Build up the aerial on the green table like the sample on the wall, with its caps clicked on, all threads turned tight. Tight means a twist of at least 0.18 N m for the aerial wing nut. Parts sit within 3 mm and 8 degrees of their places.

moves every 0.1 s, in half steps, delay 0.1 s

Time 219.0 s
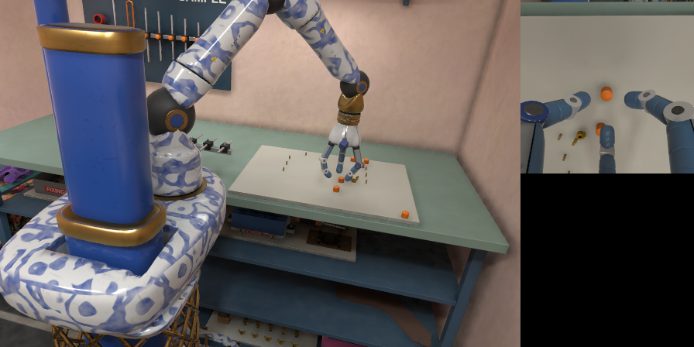C524 R562605495500600500428499570044t500470647i526515646m474515646e502493474

R500512500t500504500i497498500m503498500
R503526499t500505500i496498500m504498500
R503538499t500505500i496498500m504498500
R501540498t500505500i496497500m504498500
R500534500t500504500i496497500m504498500
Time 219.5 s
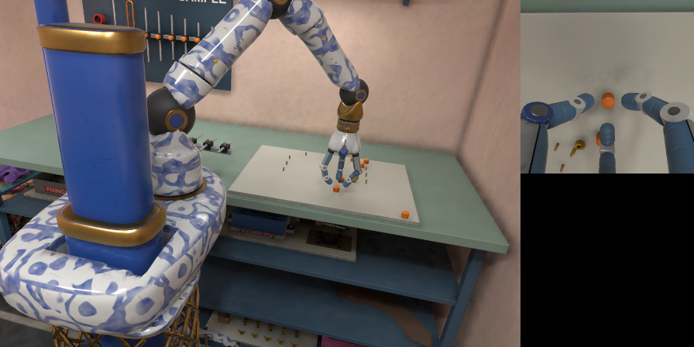C524 R562611495500600500428499570036t500475647i523514646m478513646e504496475

R500522500t500501500i499499500m501499500
R500510500t500504498i495497498m504497498
Rt500501500i498499500m501499500
Rt500503499i496498499m504498499
Rt500506498i493496497m508496497
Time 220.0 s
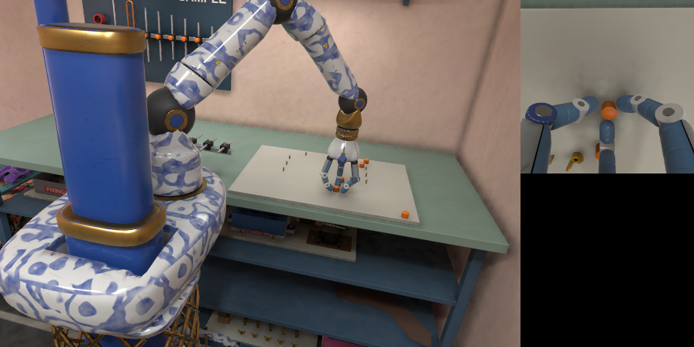C524 R562616495500600500428499570025t500480646i518510646m482510646e507498475

Rt500500501i500500501m500500501
Rt500504501i497498501m503498501
Rt500501502i497499502m500500502
Rt500504501i497498501m503498501
Rt500505500i496498500m504498500
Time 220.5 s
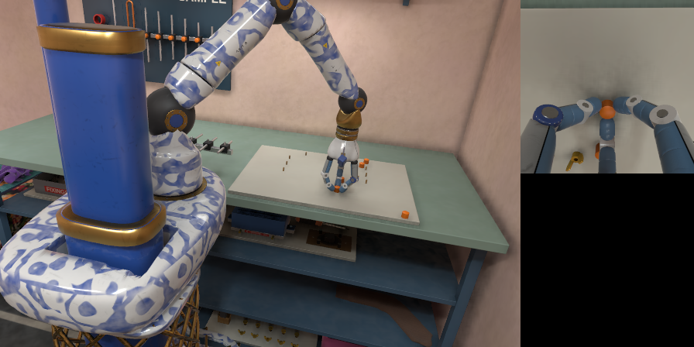C524 R562616495500600500428499570016t500484647i514508647m486508646e506498475

Rt500503500i500500499m502499500
Rt500504498i494497497m505497497
Rt500508496i489493494m510494494
Rt500511494i485491492m514492492
hold
hold
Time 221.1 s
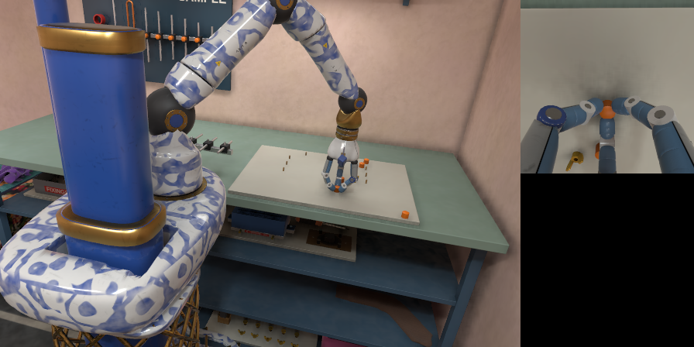C524 R562616495500600500428499570013t500486647i512507646m487507646e506498475

R500484500
R497464501
R491432505
R480408512
R450402528498500499500
